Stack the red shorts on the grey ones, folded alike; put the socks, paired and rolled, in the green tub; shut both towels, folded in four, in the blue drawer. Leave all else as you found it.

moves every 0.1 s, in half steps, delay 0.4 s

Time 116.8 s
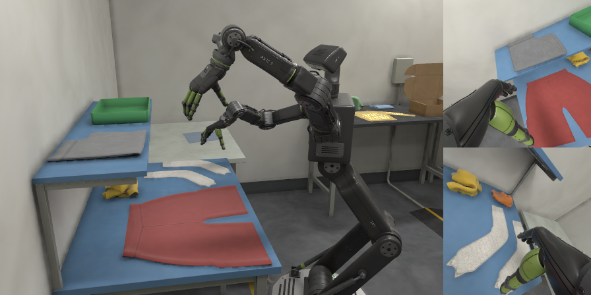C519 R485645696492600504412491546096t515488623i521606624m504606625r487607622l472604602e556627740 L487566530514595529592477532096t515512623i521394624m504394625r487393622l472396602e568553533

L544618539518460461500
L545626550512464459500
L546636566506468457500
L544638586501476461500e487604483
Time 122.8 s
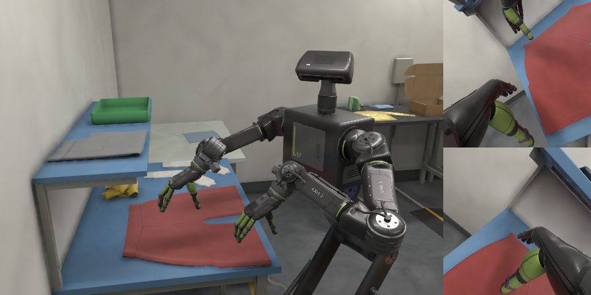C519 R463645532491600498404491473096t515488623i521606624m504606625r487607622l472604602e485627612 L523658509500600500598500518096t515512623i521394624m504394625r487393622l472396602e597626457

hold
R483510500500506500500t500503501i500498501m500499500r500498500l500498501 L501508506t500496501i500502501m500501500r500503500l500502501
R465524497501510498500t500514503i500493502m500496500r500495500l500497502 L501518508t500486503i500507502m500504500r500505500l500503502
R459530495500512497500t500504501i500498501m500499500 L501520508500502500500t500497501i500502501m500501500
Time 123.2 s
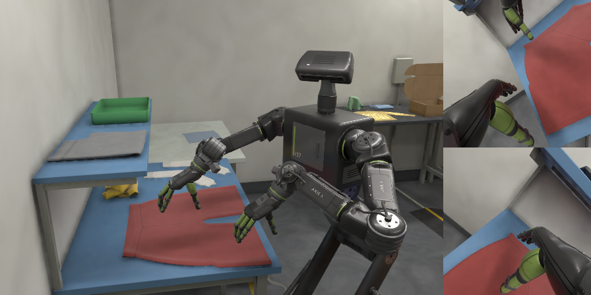C519 R463645531491600498404491474096t515488623i521606624m504606625r487607622l472604602e485627612 L523658509500600500598500518096t515512623i521394624m504394625r487393622l472396602e597626457

R460528494500512497500t500518503i500490502m500493500r500495500l500496502 L503520507t500483503i500510502m500508500r500505500l500504502
R460528494498514499500t500498499i500498500m500495500l500498501 L504522508t500502499i500502500m500505500l500502501
R459528495500514500500t500501499i500496500r500495500l500497501 L503520510t500493501i500504501m500502500r500504500l500503502
R461528496501512498500t500495499i500501499m500499500l500498501 L502520511499502502500t501482500i500509501m500504501r500503500l500502501
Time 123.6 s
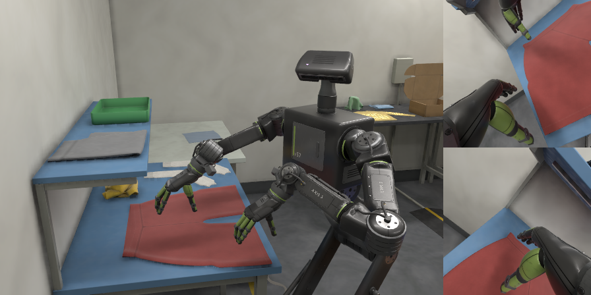C519 R459648531492600498403492477096t515491624i521603625m504605625r488604622l472603603e485627611 L523660510500600500598500518096t515508624i521397625m504395625r488396622l472397603e597627458

R459528495500512497500t500510501i500495501m500496500r500495500l500496502 L503520510t500501499i500502499m500505500r500505500
R459528495498512499500t500502500i500497500m500495500 L503520507500502500500t500505498m500505500l500503501
R459526495500512500500t500501499m500495500r500495500l501495502 L501520508t499509498i500497498m500504499r500505500l500503501
R461526496500512500500t500497499i500500499m500495500l501498501 L501520508t500501499i500502500m500504500
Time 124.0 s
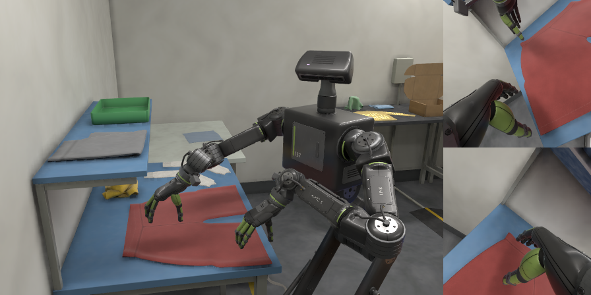C519 R450655529494600499401494487084t515499625i521597626m504599625r488599622l472599605e486628608 L523665511500600500598500517084t515500626i521403626m504401625r488401622l472400605e598630459

R462528495498512499500t500501499i500498499m500495500r500496500l500498501 L503522510t500493501i500505501m500503500r500504500l500501500
R465532497498510499500t500503500l500498501 L503520507t500497500i500504500m500504500
R471534499500508497500t500504500i500496500m500496500r500497500l500496501 L502518504t500489500i500505500r500503500l499499500
R474536501500506497500t500505500m500498500l500497501 L502520504t500500499i500501499m500503500
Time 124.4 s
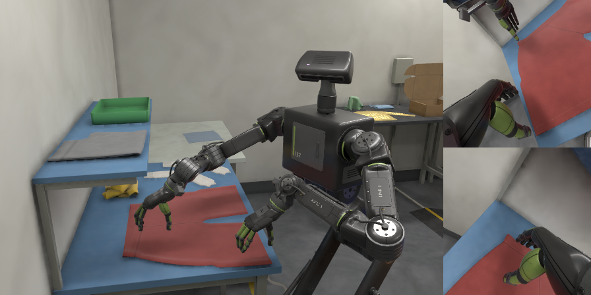C519 R441661528496600500400496496077t515502625i521593626m504595625r488594622l472595607e487628603 L524669513500600500599500516078t515499625i521406625m504406625r488406622l473407608e599632460

R474536501498506499500t501517500i500491501m500495500r500497500l500497501 L502520504t500495500i500503500m500503500r500503500l499499500
R473536500498506499500t500505500i500497500m500498500 L502518504t501482498i500511500m500509500
R476532500501506498500t501520498i500488499m500492499 L502516504t500502500i500502500m500502500
R487518501500504500500t499493499i500501499m500501500 L503510502
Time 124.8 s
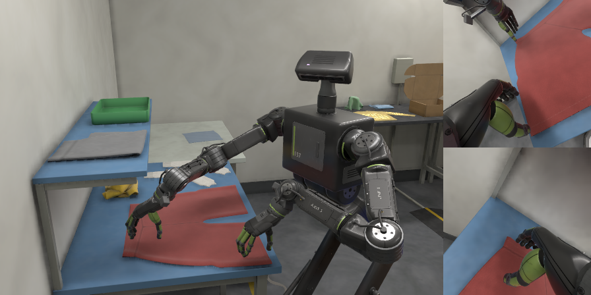C519 R433669526498600500400498504072t515503625i521591625m504590625r488590622l472592608e489628597 L524674514500600500599500516067t515493625i521411626m504410625r488410622l473412609e600635461

Rt499492500m500501500
Ri500506500
R500498503 Li500499500
L500498503
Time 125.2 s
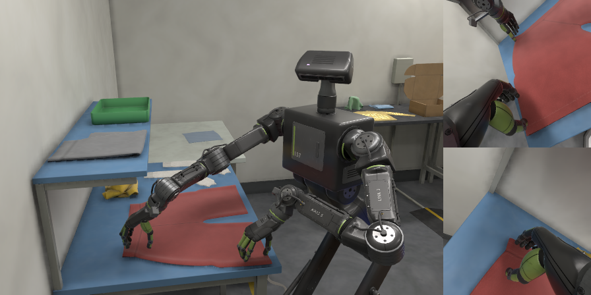C519 R427677526500600500400500508055t516515625i521584626m504585625r488587622l472589609e492627591 L524679514500600500599500516048t516481624i521419626m504417625r488413622l472410609e601637462

hold
hold
hold
hold
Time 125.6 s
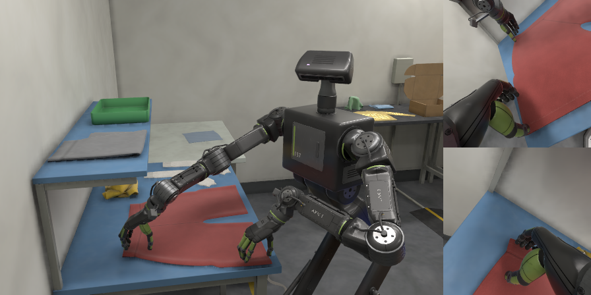C519 R427678526500600500400500509063t515508625i521586625m504586625r488587622l472589609e492627591 L524679514500600500599500516064t515493625i521414625m504414625r488413622l472411609e601637462

R503496502
hold
R502498504
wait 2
R502506501 L500504503
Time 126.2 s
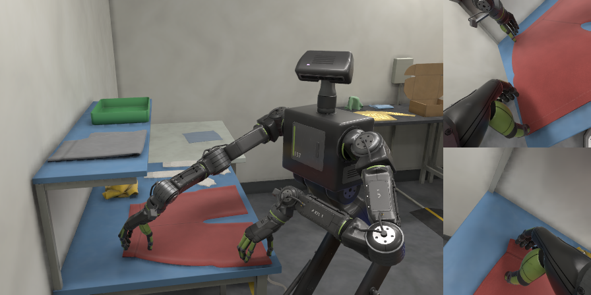C519 R427678526500600500400500509064t515507625i521586625m504586625r488587622l472589609e492627591 L524679514500600500599500516064t515493625i521414625m504414625r488413622l472411609e601637462

R502514501 L500510503
R503518500 L500514503
R503514500 L500512503
R502508501 L500506503
hold
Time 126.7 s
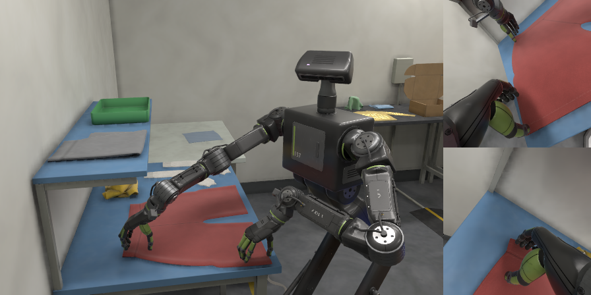C519 R427679526500600500400500509064t515507625i521586625m504586625r488587622l472589609e492627590 L524680514500600500599500516064t515493625i521414625m504414625r488413622l472411609e601637462

hold
L502498501
hold
R500502503 L502502501
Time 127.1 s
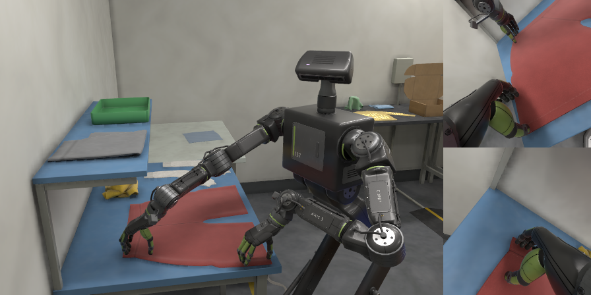C519 R427682525500600500400500509064t515507625i521586625m504586625r488587622l472589609e493628589 L524683515500600500599500516064t515493625i521414625m504414625r488413622l472411609e602638463

R500506503 L500506503
R503504502
hold
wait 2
R502504501m500501501 L502502501
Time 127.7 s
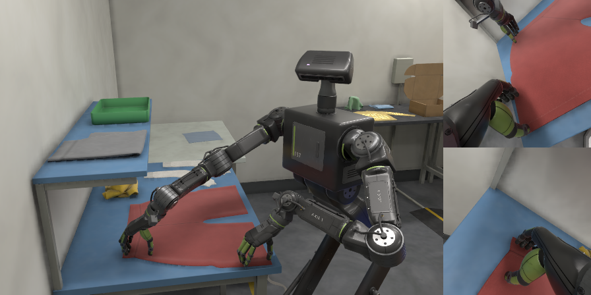C519 R426683525500600500400500509064t515507625i521586625m504586625r488587622l472589609e494629589 L524684515500600500599500516064t515493625i521414625m504414625r488413622l472411609e602639463

R502508501 L502504501
Ri500500501
Rt501500500 L499500502
R502508504
hold
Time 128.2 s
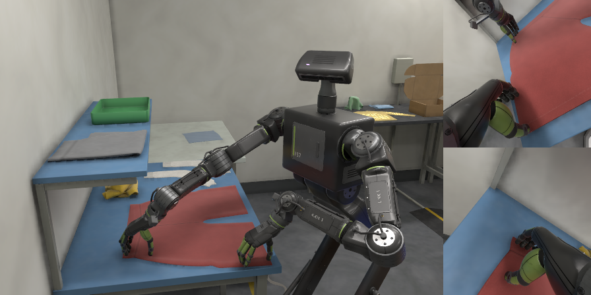C519 R427683525499600500400499509064t514507625i521586625m504586625r488587622l472589609e494629589 L524684515500600500599500516064t515493625i521414625m504414625r488413622l472411609e602639463

hold
R503506502 L500502503
R503504502i501501499m500502500 L500504503
hold
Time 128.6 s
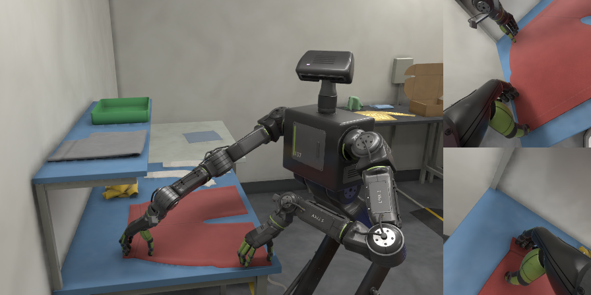C519 R427683525499600500400499509064t514507625i521586626m504586625r488587622l472589609e494629588 L524685515500600500599500516064t515493625i521414625m504414625r488413622l472411609e602639463

Rt501501499
Rm500502501
Lt501499500
Rt501503500i500498500m500500501r500495500l500496500 Lt501500500r500504500l500504500
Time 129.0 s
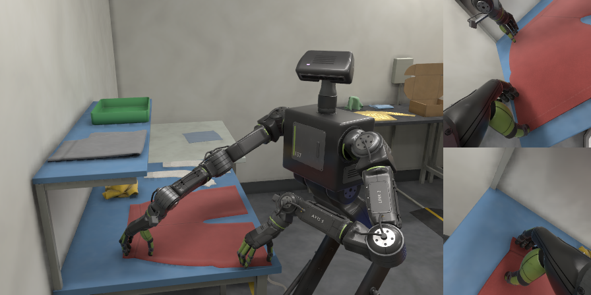C519 R427683525499600500400499509064t515507625i521586626m504586625r488587622l472589609e494629589 L524685515500600500599500516065t515494625i521414625m504414625r488413622l472411609e602639463

R503502502t500510500i500494500m500498500r500493500l500494500 L499502502t501485499i500508500m500504500r500506500l500507500
R505502504t501519499i500489500m500495500 L497502500t502469496i500516499m500509499r500506500e495494496
R506504502t502532495i499482499m500490499r500496500l500497500 L496502499t504454488i499525496m500514498r500504500l500503500
R508502503t503539489i499477497m500486498r500496500l500496500 L497502500t504460486i499525495m500516497r500508500l500507500
R509502501t502527491m500487498r500493500l500493500 L499500502t502479492i500518496m500514498r500513500l500512500
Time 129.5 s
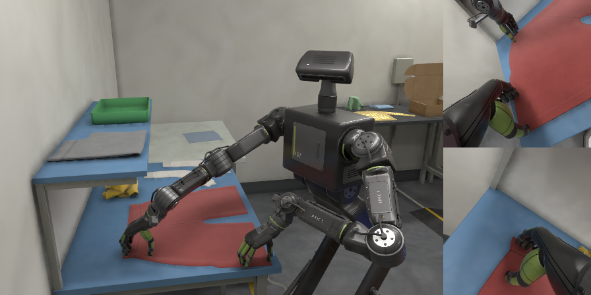C519 R427683525499600500400499509064t515508624i521587625m504587625r488586622l472588610e494629589 L524685515500600500599500516065t515493625i521414625m504414625r488413622l472412609e602639463

R508502503t501511496m500491499r500491500l500493500 L497498500t500497500i500509498m500509499r500512500
R508500503t499493503i501500500m500498500r500495500e496494502 L497498500t499507504i500503500m500501501r500506500l500505500
R508500503t498478508i501508502m500503502r499500500l500499500e496494502 L497498500t498519507i500495501m500495502r500498500l500498500
Rt497471509i501513503m500506503r500503500l500502500e501500498 L496498502t497527507i500488502m500491502r500493500l500494500
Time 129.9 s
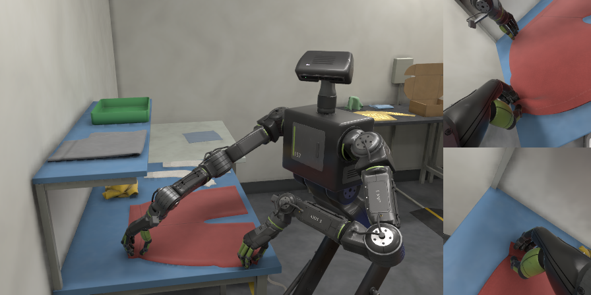C519 R428683525499600500400499509011t517544618i520567624m504574623r488579622l472580610e494629589 L523685515500600500599500516003t518451615i520436623m504430623r488423622l472421609e601639463

R506500502t498478506i500510503m500503503r500501500l500501500 L494498501t498522505i500489502m500494501r500496500l500496500
R506502502i500508502m500503502 Li500491502m500497501
R506502502t500497501i500503501m500499501r500497500l500497500 L497500500t500503501i501497501m500502500r500503500l500503500
R506504502t500499500m500498500r500497500 L494500501t501492499i500501500m500501500r500505500l500505500
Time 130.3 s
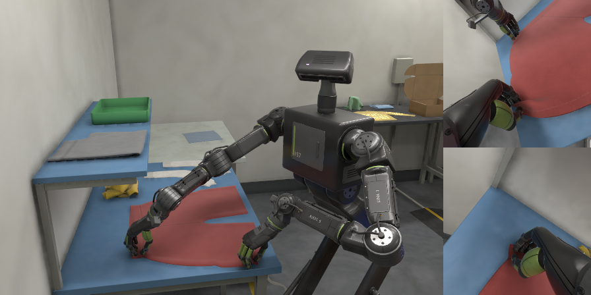C519 R429684525499600500400499509014t516538620i521565623m504570623r487573622l472575609e493629590 L522685514500600500599500516013t517462621i521436623m504432624r488430622l472427609e601639463

R506504502t500503500i500498500m500495500r500495500l500496500 L494502501t502481496i500508498m500503499
R508504503t501516496i500492498m500495498r500494500l500494500 L496502502t503468489i499515496m500506498
R508504503t503531489i500483495m500492497 L496500502t504462482i499520494m500510497r500502500l500502500
R508504503t505542480i499477492m500489496r500496500l500496500 L496498502t503471485i500517494m500510497r500503500l500503500
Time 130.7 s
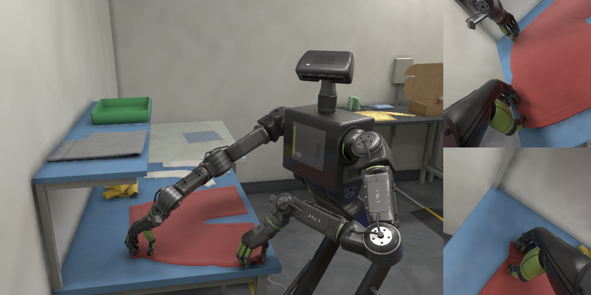C519 R430683525499600500400499509035t515522624i521572626m504573626r488573622l472576610e493630591 L522685514500600500599500516036t515479624i521428625m504427625r488427622l472425609e600638463

R508502503t504531484m500490497l500497500 L497498500t503480490i500515495m500508498r500504500l500504500
R506498502t502517492i499487496m500492499r500497500l500497500 L497498500t503481490i500517494m500507498r500504500l500505500
R506498502t502511495i500487496r500496500l500496500 L497498500t503481489i499519494m500508498r500504500
R506498502t499479510i501504503m500503504r500497500 L496500502t503480489i499520493m500509498r500504500l501504500
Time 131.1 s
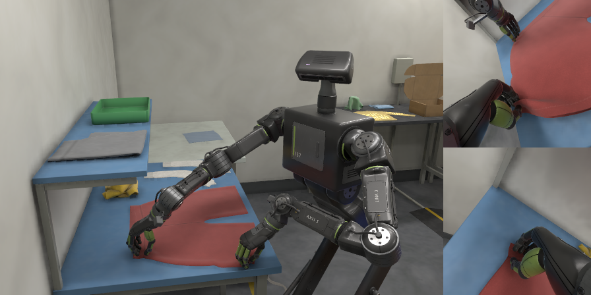C519 R430683525499600500400499509015t516536621i521565624m504568624r488567622l472569610e493630591 L520685514500600500599500516002t517453617i520438623m504434623r488431622l472429609e599639463

R506500502t499481509i501502503m500501504r500496500l500496500 L494500501t503479488i499521493
R506500502i501501502 L496500499i499522492m501509497r500503500l500503500
R506502502t500503500i500499500m500500501r500496500l500496500 L496500499t503478487m501509497
R506504502t503524491i500489496m500495498r500496500l501496500 L496500499t503477486i500523491r500502500l500502500
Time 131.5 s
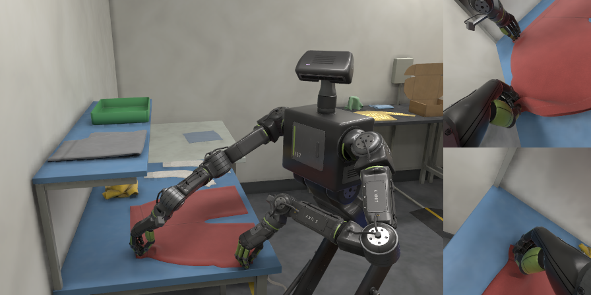C519 R432684525500600500400500509000t516553616i520559623m504558622r488563622l472565610e493631592 L519685514500600500599500516000t517451617i521436624m504437623r488437622l472435609e599639463

R507504500t505537480i499482491m501491495r500496500 L496500499m500509496
Rt505534479i499481491m501490495 L497500500m500510496r500501500l500501500
R507502500t505527482i499481491l500498500 L496500502t503476486l500501500
Rt505524484m500493497r500499500 Li499524491m501510496r500501500
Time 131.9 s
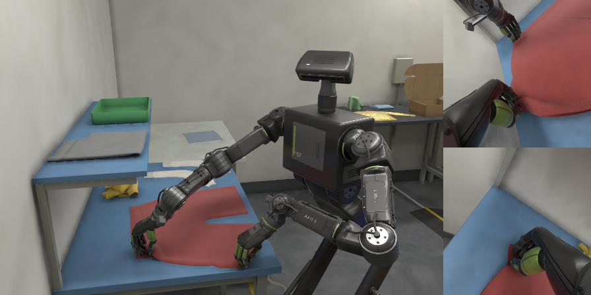C519 R433683525499600500400499509004t515540623i521559625m504559625r488559622l472561610e493631592 L518685514500600500599500516000t516451618i519436625m504438624r488440622l472438609e598639464

Rt500489506i501499501m499500502r500495500l500495500 Ll500501500
Rt500490506m499499502r500495500l500494500 Lt503476485m501510496r500501500
Rt500492505i499499501m500499502r500495500l500494500 Li500525490m501510496r500501500l500501500
Rt500499503i499497501m500496501r500495500l500495499 Lt504475485
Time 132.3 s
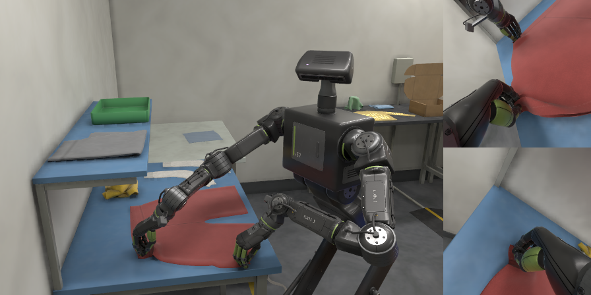C519 R433683525500600500400500509000t515553618i520558624m505555623r488556622l473558610e493632593 L517685514500600500599500516000t517451618i521436625m503438624r488441622l472439609e597639464

Ri500496500m500496500 Lm501510496
Ri500495500m500495500 Lr500501500l500501500
Ri500493499m500494499 Lt504475484i504526490m501510496
hold
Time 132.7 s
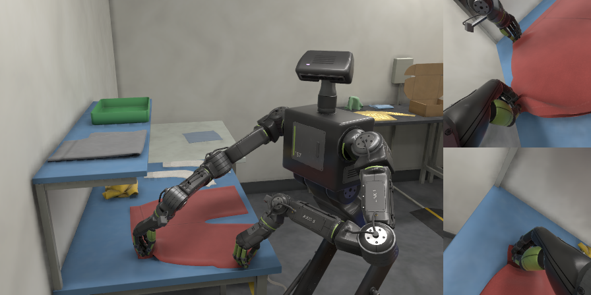C519 R433683525499600500400499509000t515546623i521557625m504554625r488550622l472551610e493632593 L517685514500600500599500516000t516450619i517436625m504439624r488442622l472440609e597639464

Ri500493498
Rt501512496i499493497m501496498 Lt503476485i495526490m500505498r500501500l500501500
Rt504529487i498485493m501492495 Lm500505498r500502500l500502500
Rt506543476i497477489m502488493
